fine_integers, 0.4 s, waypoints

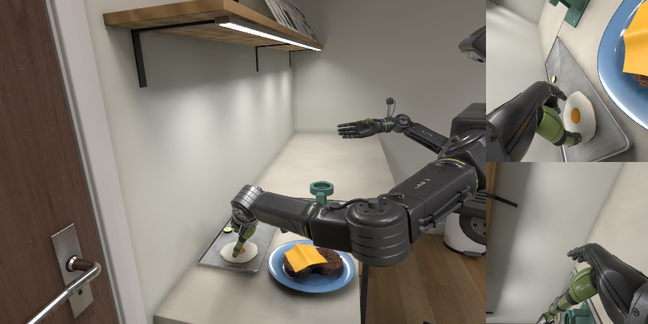R 510 -258 254, 21 97 15, 94 -15 -29, 96, tips 15 -12 123, 21 106 124, 4 106 125, -13 107 122, -28 104 102. L 518 440 35, 38 16 -91, -42 91 -1, 50, tips 15 -3 124, 15 -91 126, 7 -44 74, -10 -40 66, -21 -39 59. Base. Camera -31 987 518, 66 -69 -30, -74 -67 -7
50992,-25761,25356,-13221,-7775,-12084,9600,1493,-1202,12306,2112,10563,12425,394,10632,12533,-1256,10667,12163,-2815,10435,10223,51800,44008,3514,-5909,26621,1055,4961,1473,-276,12436,1503,-9109,12556,652,-4363,7379,-1010,-3998,6605,-2123,-3916,5930,0,0,0

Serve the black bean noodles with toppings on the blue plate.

50992,-25765,25352,-13211,-7777,-12092,9600,1492,-1200,12307,2112,10562,12425,393,10631,12533,-1256,10666,12164,-2815,10434,10224,51979,44176,2196,-5877,26623,1060,4953,1474,-246,12434,1506,-9088,12554,653,-4365,7390,-1016,-3990,6606,-2093,-3914,5925,1,-3,0
